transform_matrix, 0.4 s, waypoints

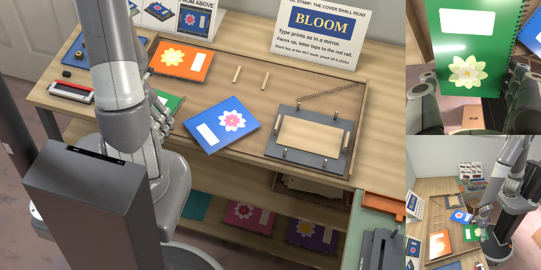R 372 148 72, 0 -1 -100, -14 -99 1, 151, tips 0 -89 176, 30 85 178, 0 85 179, -30 85 179. Base. Camera -464 -345 1303, 56 20 -81, 32 -95 -1
matrix: 0.990 -0.138 0.001 0.372 -0.138 -0.990 -0.012 0.148 0.002 0.012 -1.000 0.072; gripper: 0.151; thumb: 0.000 -0.089 0.176; index: 0.030 0.085 0.178; middle: 0.000 0.085 0.179; ring: -0.030 0.085 0.179
base: 0.000 0.000 0.000

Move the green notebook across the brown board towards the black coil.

matrix: 0.946 0.325 -0.006 0.460 0.325 -0.946 -0.009 0.065 -0.009 0.007 -1.000 0.099; gripper: 0.136; thumb: 0.000 -0.060 0.183; index: 0.030 0.071 0.182; middle: 0.000 0.071 0.182; ring: -0.030 0.072 0.182
